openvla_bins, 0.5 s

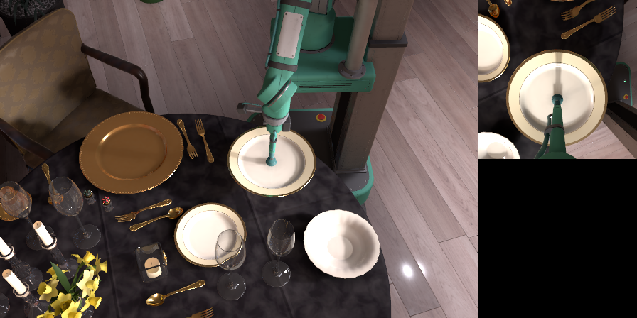R 98 9 1541, 0 59 81, -2 -81 59, 0. Camera 1307, 0 -59 -81

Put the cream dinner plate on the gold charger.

128 129 128 128 128 128 0
